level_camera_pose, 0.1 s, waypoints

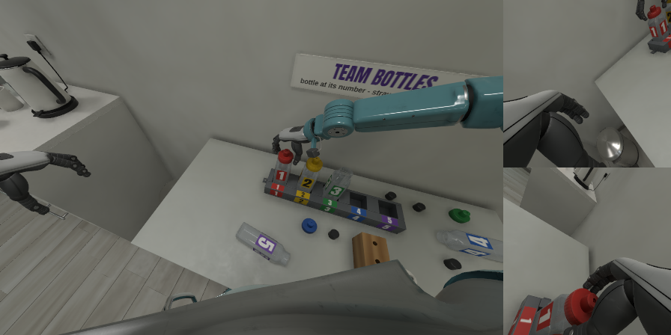R 119 433 395, 1 100 0, -71 0 71, 63, tips 15 7 125, 22 85 125, 4 86 125. L -428 330 198, 0 100 0, -26 0 -96, 85, tips 15 3 124, 21 -97 125, 4 -97 125. Base. Camera 623, 0 78 62, 100 0 0
R530608349501600500429500571063t500500500i500500500m500500500 L393583299500600500474500404085t500500500i500500500m500500500 B500500500

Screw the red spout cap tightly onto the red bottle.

R530608349500600500410500543064 L393582300500600500474500404085m500499500
